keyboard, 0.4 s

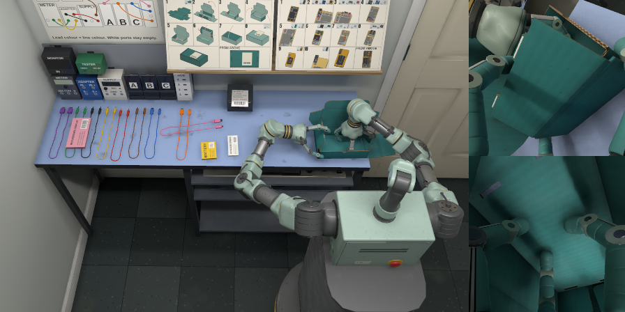R 481 1606 1186, 0 100 5, -86 2 -51, 46, tips 0 -31 145, 27 14 143, -27 15 145. L 367 1547 1173, 97 24 1, -12 49 -86, 124, tips 0 84 143, 37 -21 146, -71 -44 142. Base. Camera 2421, -1 82 57, 100 1 0

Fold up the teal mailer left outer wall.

R> z6 thumb 0 3 0 middle 3 -1 1 L> x12 thumb -1 3 -1 index 4 -1 0 middle -3 -5 -1
